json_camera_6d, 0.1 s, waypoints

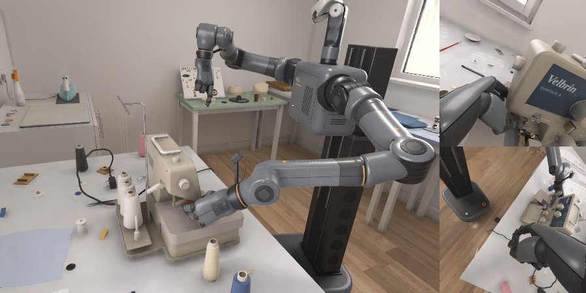R -73 -221 1145, -33 56 76, 22 83 -51, 0, tips 35 77 95, 30 110 121, 6 40 65, -13 38 60. L -78 161 772, -53 18 83, 71 -43 55, 6, tips 15 -30 123, 25 -60 125, 6 -45 64, -14 -43 57. Base. Camera 1312, 6 -92 -38
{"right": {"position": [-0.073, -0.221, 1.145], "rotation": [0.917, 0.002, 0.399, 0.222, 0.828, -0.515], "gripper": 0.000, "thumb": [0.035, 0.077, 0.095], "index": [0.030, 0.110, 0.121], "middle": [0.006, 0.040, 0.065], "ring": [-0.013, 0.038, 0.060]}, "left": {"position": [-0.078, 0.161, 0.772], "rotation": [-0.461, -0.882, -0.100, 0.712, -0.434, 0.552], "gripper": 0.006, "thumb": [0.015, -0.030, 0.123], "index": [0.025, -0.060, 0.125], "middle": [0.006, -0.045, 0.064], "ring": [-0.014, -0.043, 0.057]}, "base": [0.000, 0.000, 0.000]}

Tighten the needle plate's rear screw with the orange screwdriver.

{"right": {"position": [-0.074, -0.220, 1.145], "rotation": [0.917, 0.002, 0.399, 0.223, 0.828, -0.515], "gripper": 0.001, "thumb": [0.035, 0.077, 0.094], "index": [0.029, 0.110, 0.121], "middle": [0.006, 0.040, 0.066], "ring": [-0.013, 0.038, 0.060]}, "left": {"position": [-0.078, 0.160, 0.774], "rotation": [-0.487, -0.854, -0.180, 0.605, -0.480, 0.635], "gripper": 0.000, "thumb": [0.021, -0.053, 0.115], "index": [0.023, -0.036, 0.114], "middle": [0.006, -0.045, 0.064], "ring": [-0.013, -0.043, 0.057]}, "base": [0.000, 0.000, 0.000]}
